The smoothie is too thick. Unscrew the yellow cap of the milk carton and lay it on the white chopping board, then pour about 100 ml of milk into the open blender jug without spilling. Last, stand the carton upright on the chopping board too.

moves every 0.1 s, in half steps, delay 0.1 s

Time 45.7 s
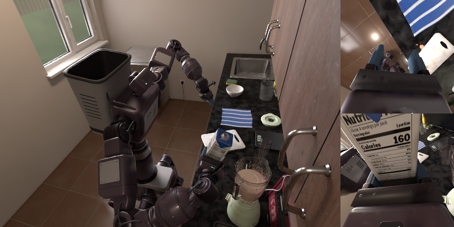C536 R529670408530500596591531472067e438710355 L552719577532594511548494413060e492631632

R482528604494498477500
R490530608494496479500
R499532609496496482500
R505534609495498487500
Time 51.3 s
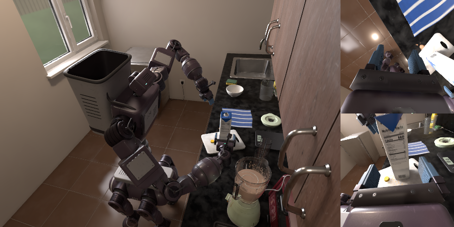C536 R564727491522500598598500478094e479728403 L552719577532594511548494412060e492631632

hold
hold
hold
hold
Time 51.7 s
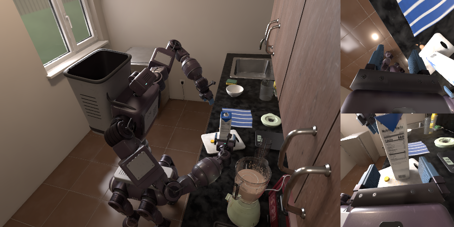C536 R564727491522500598598500478094e479728403 L552719577532594511548494413060e492631632

hold
hold
hold
hold
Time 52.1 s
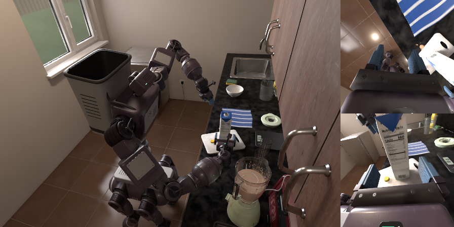C536 R564727491522500598598500478094e479728403 L552719577532594511548494413060e492631632

hold
hold
hold
hold
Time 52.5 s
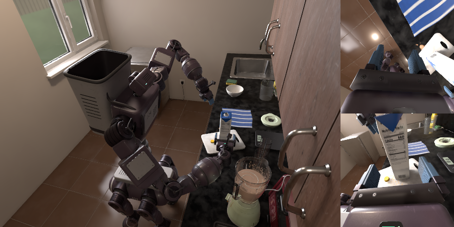C536 R564727491522500598598500478094e479728403 L552719577532594511548494413060e492631632

done
